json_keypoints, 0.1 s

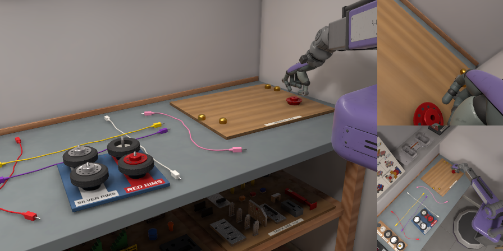R 643 -324 44, 0 0 -100, 100 -9 0, 16, tips 17 23 104, 17 72 105, 7 36 87, -9 31 79, -18 32 70. Base. Camera -196 693 447, 77 -52 -37, -57 -82 -3
{"arm": {"points": [642.9, -323.6, 163.6, 624.6, -322.0, 43.6, 660.6, -325.4, 43.5], "thumb": [17.3, 22.8, 104.2], "index": [17.1, 71.9, 104.7], "middle": [6.6, 36.1, 86.9], "ring": [-8.8, 31.4, 78.8], "little": [-17.9, 32.4, 70.0]}, "base": [0.0, 0.0, 0.000]}

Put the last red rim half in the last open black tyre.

{"arm": {"points": [642.3, -324.6, 157.9, 624.3, -323.0, 37.9, 659.7, -326.4, 37.8], "thumb": [17.4, 22.9, 104.2], "index": [17.4, 71.6, 104.6], "middle": [6.2, 36.0, 86.4], "ring": [-8.8, 31.1, 78.2], "little": [-17.5, 31.8, 69.9]}}
